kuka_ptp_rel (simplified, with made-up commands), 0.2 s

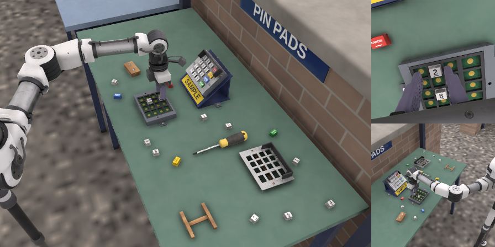R joints -78 97 92 78 -96 -89 -10, 713 378 50, 1 1 -100, 17 -99 0, 34. Torso joints 631. Base. Camera 572 -576 913, 16 66 -73, 97 -23 1

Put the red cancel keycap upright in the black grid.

PTP_REL {A1 4.25, A2 0.14, A3 0.55, A4 -10.89, A5 -0.26, A6 -0.80, A7 6.19}
SET_torso({t1 -1.4})
